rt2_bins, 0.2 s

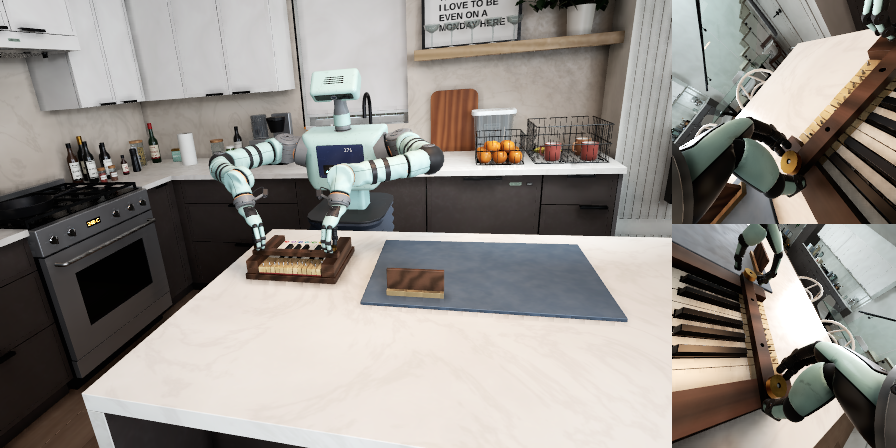R 616 -117 999, 0 -2 -100, 75 66 -1, 37, tips 12 15 104, 20 64 105, 5 64 105. L 610 111 999, 0 -1 -100, -100 3 0, 37, tips 12 -15 104, 20 -65 105, 5 -64 105. Base. Camera 1672 481 1450, -90 -30 -33, -29 95 -8

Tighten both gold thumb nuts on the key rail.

0 128 128 128 128 129 204 136 128 128 128 128 128 128 128 128 128 128 128 128 128 128 204 136 128 128 128 128 128 128 128 128 128 128 128 128
